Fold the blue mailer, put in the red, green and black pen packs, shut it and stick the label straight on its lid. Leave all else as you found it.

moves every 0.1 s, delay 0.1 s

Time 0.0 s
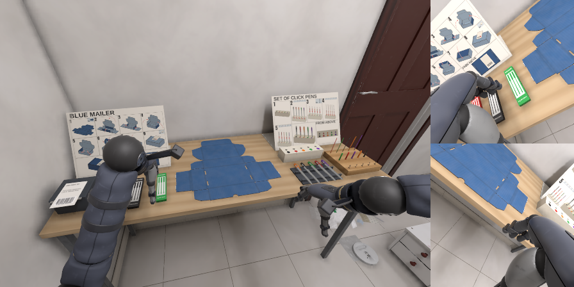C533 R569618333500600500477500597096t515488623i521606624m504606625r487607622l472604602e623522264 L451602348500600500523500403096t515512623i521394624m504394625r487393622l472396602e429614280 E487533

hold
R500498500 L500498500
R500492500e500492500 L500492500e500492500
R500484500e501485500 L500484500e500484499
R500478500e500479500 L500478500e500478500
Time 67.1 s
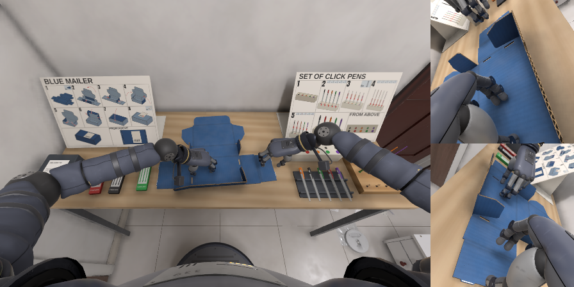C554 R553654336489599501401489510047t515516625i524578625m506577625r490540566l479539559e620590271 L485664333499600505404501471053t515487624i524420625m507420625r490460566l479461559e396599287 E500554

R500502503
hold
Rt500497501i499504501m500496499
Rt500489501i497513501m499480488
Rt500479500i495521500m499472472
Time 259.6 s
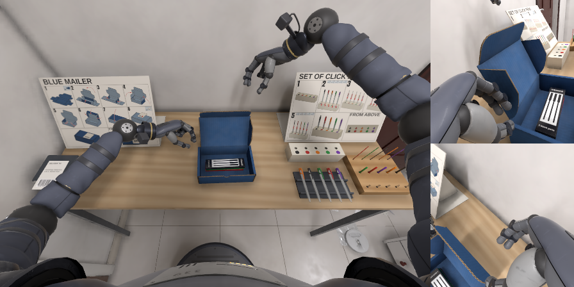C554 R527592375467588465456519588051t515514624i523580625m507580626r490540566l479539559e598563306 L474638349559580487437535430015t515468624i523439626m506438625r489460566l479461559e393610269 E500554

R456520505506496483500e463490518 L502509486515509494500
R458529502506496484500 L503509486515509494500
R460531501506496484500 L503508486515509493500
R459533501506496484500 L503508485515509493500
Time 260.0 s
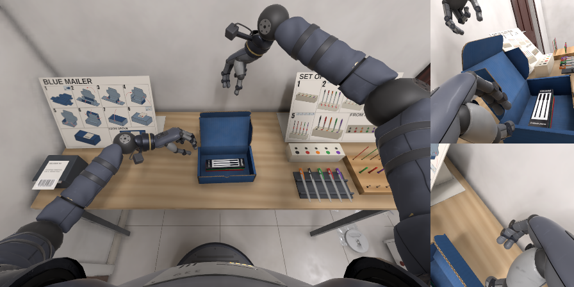C554 R510599378491595471456522587051t515514624i523580625m507580626r490540566l479539559e581559314 L475642343565576497434555449016t515469624i523438625m506438626r490460566l479461559e397616262 E500554

R461531501506497486500 L502508486516509494500
R476520500504498491500 L502509486515509494500
R492507500 L503508486515509494500
L504509486515509494500
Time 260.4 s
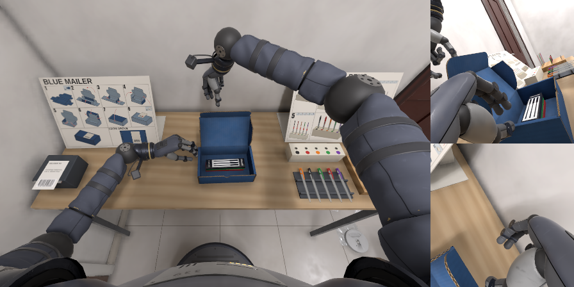C554 R496611378511597478456525586051t515514624i523580625m507580626r490540566l479539559e565560318 L477645337572569504435570472016t515469624i523438625m506438626r490460566l479461559e403621257 E500554

L504507487514508494500
L502505492509505496500
hold
hold
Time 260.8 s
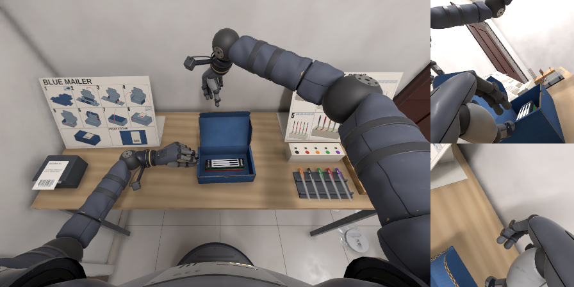C554 R496611379511597478456525586051t515514624i523580625m507580626r490540566l479539559e564560318 L478647333578561509439579493016t515469624i523438625m506438626r490460566l479461559e407624255 E500554

hold
hold
hold
hold
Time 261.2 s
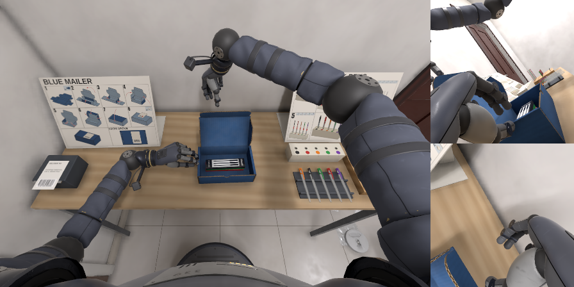C554 R496611378511597478456525586051t515514624i523580625m507580626r490540566l479539559e564560318 L478648333579561509439579493016t515469624i523438625m506438626r490460566l479461559e407624256 E500554

R500501499
hold
R501500500
hold
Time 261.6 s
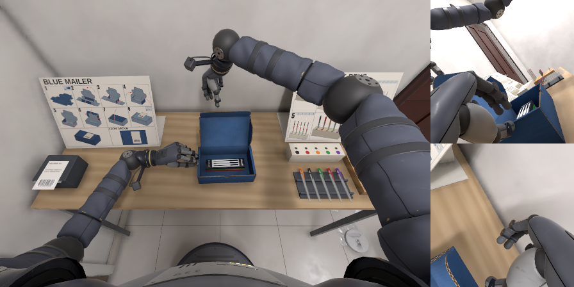C554 R496611378511597478456525586051t515514624i523580625m507580626r490540566l479539559e565560318 L478648333578561509439579493016t515469624i523438625m506438626r490460566l479461559e407624256 E500554

hold
R500501496 L500506500
R500502493 L500512500500501500500
R501502492500501500500 L500514500
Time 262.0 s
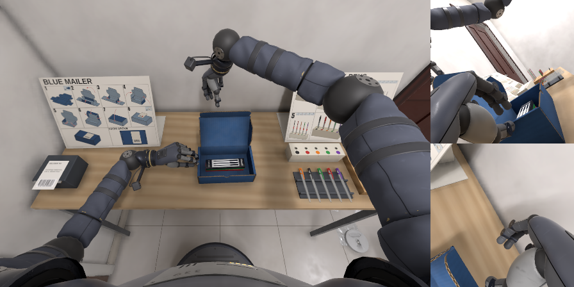C554 R496611378511597478456525586051t515514624i523580625m507580626r490540566l479539559e565560318 L478648333578561509439579493016t515469624i523438625m506438626r490460566l479461559e407624256 E500554

R501502492 L500513500
R501502492 L500514500e502500504
R500502490501500501500e509497499 L500513501
R501499480506500503500e524500495 L500512500i500501500m500503499
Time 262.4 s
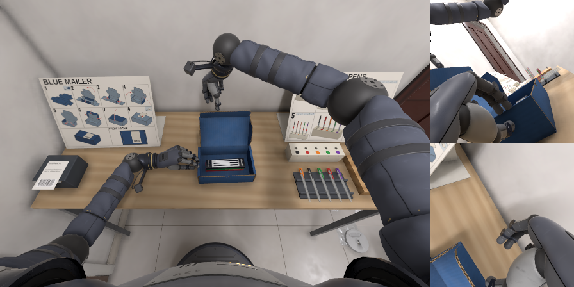C554 R496612375511597478457524587051t515514624i523580625m507580626r490540566l479539559e568561318 L478653333579561508440580494018t515469624i524437625m506435626r490460566l479461559e409625257 E500554

R503496469512500506500e537503491 L502510500499501502500m500506499
R504496463514500508500 Li500505499m500509498
R504498461514500508500 Li499507499m500510498
R502501461514500508500t500499501 Li499507499m499511498
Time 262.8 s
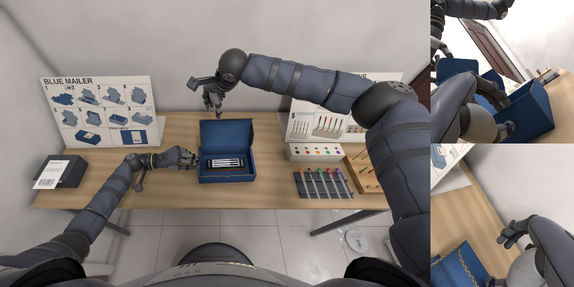C554 R497611363504600493456508589051t515514624i523580625m507580626r490540566l479539559e581562315 L477654334580560508440580495021t515469624i524434626m507432626r490460566l479461559e409625259 E500554

R502504462514500507500t500498501 Li499507498m499512497
R502509463513500506500 Li499508498m499512497
R502515465511500506500 Li499508498m499513496
R502521468508500505500e512523487 Li499508498m499513496
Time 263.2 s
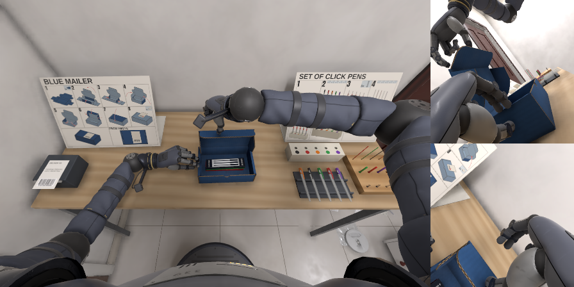C554 R497612348493599515456484589051t515514625i523580625m507580626r490540566l479539559e592569309 L477654334580560508441580495020t515469624i524436626m506433626r490460566l479461559e410625259 E500554

R501525472507500504500t501499500e508523488 Lm499514496
R501527477507500503500 Li499508498
R501528481507500503500 Lm500515495
R502529486508500504500
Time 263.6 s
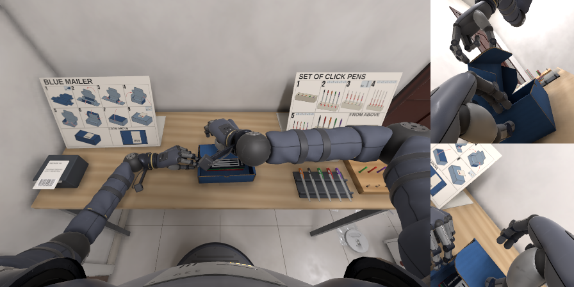C554 R497621335487596526458470586052t515513625i523580625m507580626r490540566l479539559e596579303 L477654334580560508441580495018t515469624i524437626m506434626r490460566l479461559e409625259 E500554

R502529489509500505500 Lm499515495
R502530493512500506500t501500499e506528479 Li498508498m499516494
R502528496514500506500e505526478
R501520499510500504500e503518484 Lm499516494
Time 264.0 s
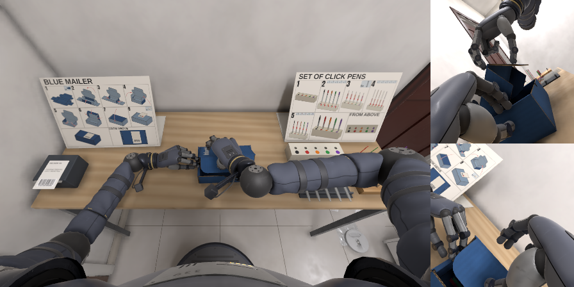C554 R498631329480590539461456580054t515511625i524580625m507580626r490540566l479539559e598590295 L477653334580559508441580495018t515469624i524438626m506435626r490460566l479461559e409625259 E500554

Rt501503500e501508493
R500504505t501504500 Lm499517494
Lm499517493
R500503505501500500500t500505500
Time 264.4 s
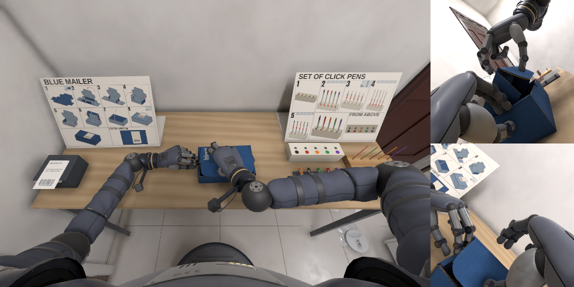C554 R498636328476585547462448576055t515510624i524580625m507580626r490540566l479539559e599595291 L478653334580559508441580495017t515469624i523438626m506436626r490460566l479461559e409625259 E500554

Rt500506501
Lm500517493
Lm500518493
Rt500505500 Li500506497m500518492
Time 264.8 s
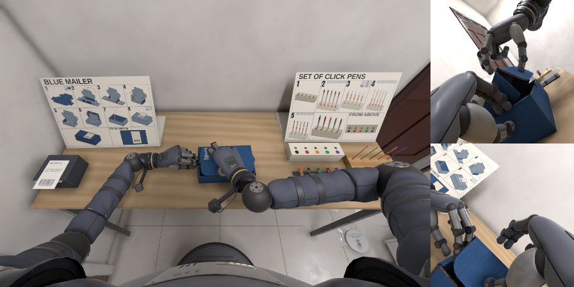C554 R498636328476585547462447576053t515512625i524580625m507580626r490540566l479539559e599595291 L477653334580559508441580495017t515469624i523439626m506436626r490460566l479461559e409625259 E500554

Lm499518492
hold
Rt500505499 Lm498518492
R500502506501501500500 Li499505499
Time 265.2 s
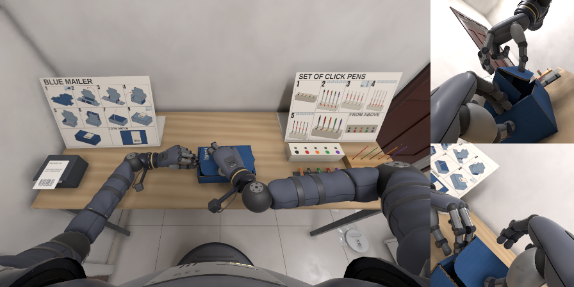C554 R498636328476585547462447576052t515513625i523580625m507580626r490540566l479539559e599595291 L478653334580559508441580495016t515469624i524439624m508437625r490460566l479461559e409625259 E500554

R500503509505501502500 Lm498518492
R500505510508501503500 Li499504499
R500505509506500502500 Li499504499m498519492
Rt501503500
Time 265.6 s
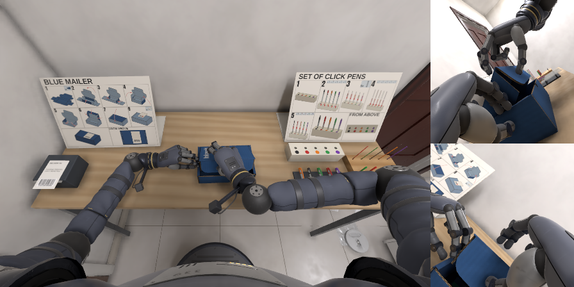C554 R498636330473581553465441573051t515514624i524580625m507580626r490540566l479539559e600597289 L478653334580559508441580495016t515469624i524439625m507437625r490460566l479461559e409625259 E500554

Li499504500
hold
R500504506499501499500 L500513499i499503500
R499506508494501496500
R498508509488500493500t500502501e493489515 Lm498520491
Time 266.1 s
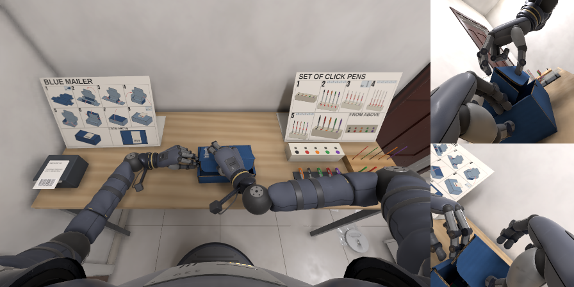C554 R498636330473581553465441572051t515514624i523580625m507580626r490540566l479539559e600597289 L478653334580559508441580495016t515469624i524439626m507437626r490460566l479461559e409625259 E500554

R497508510486499492500e492484519
R497508510485499492500
R498509510485500491500t499502500 Li500503499
R499509510486500492500 Lm500521491
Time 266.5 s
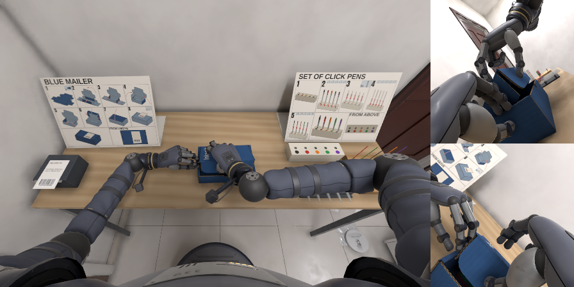C554 R497639331481591536459459582052t516513625i524580625m507580626r490540566l479539559e597592296 L478653334580559508441580496016t515469624i523439626m505437626r490460566l479461559e409625260 E500554

R499510507491500495500
R500512504498500498500
R501514500503500500500 L500513501498499503500i501502499
R501514497505500502500 Lm503521490
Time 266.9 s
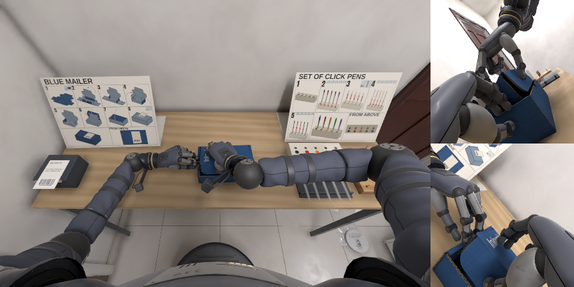C554 R497642331487596524457473586053t516512625i524580625m507580626r490540566l479539559e595590299 L478653334580559508441580496016t515469624i523439625m502437626r490460566l479461559e410625260 E500554

R501510499504500502500t498505499
Li500501500
hold
Li499500500
